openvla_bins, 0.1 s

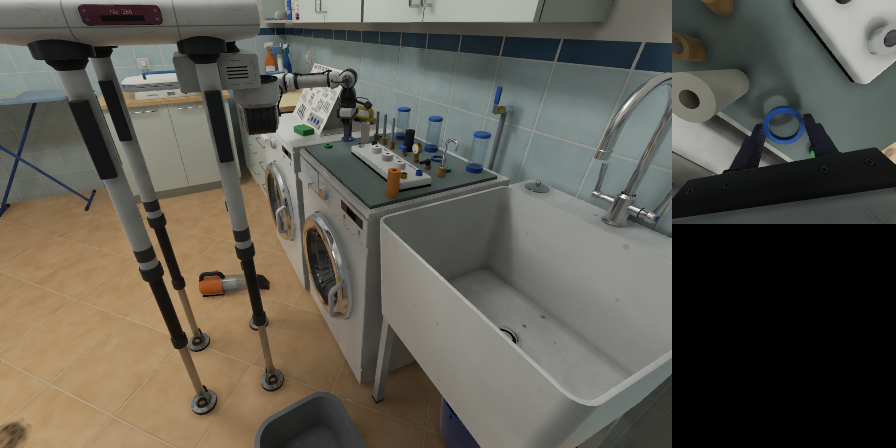R 50 -365 1345, 1 85 53, -20 52 -83, 54. Base. Camera 1307, -1 -85 -53

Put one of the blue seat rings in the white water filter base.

134 128 115 128 139 135 102 128 128 128
